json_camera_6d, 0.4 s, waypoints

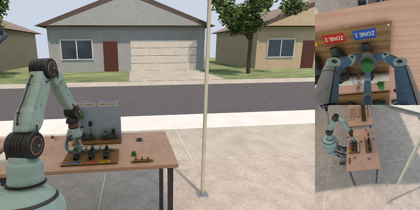R -510 283 1517, 1 97 23, -85 -11 52, 42, tips 0 -30 147, 26 14 146, -24 14 146. Base. Camera 685, -1 -97 -23
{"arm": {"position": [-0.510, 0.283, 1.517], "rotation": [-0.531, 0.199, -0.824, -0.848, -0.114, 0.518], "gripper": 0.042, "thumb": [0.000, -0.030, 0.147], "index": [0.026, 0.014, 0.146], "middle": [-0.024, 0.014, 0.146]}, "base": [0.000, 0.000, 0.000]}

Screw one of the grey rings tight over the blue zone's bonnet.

{"arm": {"position": [-0.511, 0.284, 1.516], "rotation": [-0.964, 0.069, -0.257, -0.266, -0.217, 0.939], "gripper": 0.027, "thumb": [0.000, -0.016, 0.142], "index": [0.014, 0.006, 0.141], "middle": [-0.012, 0.004, 0.140]}, "base": [0.000, 0.000, 0.000]}
